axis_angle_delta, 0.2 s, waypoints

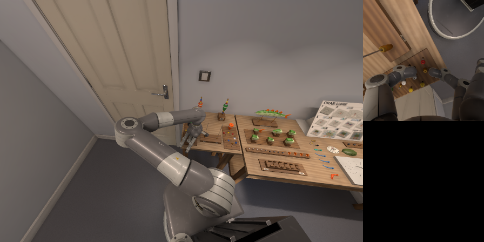R 458 -100 56, 0 0 -100, -54 84 0, 26, tips 0 -28 158, 30 124 157, 0 22 160, -30 124 157. Camera 13 135 869, 61 -18 -77, -29 -96 0

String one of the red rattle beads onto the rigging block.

gripper: 2.2; thumb: 0.0 0.2 0.0; index: 0.0 0.0 0.0; middle: 0.0 -0.2 0.0; ring: 0.0 0.0 0.1
